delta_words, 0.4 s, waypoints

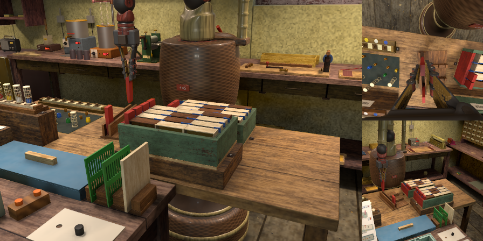R -216 285 1310, 0 100 0, 97 0 -25, 13. Base. Camera 1211, -1 35 94, 100 2 0

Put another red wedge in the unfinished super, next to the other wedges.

R right 77 up 52 near 27 tipnear 3 cw 3 tipleft 1 close 6 B500500500
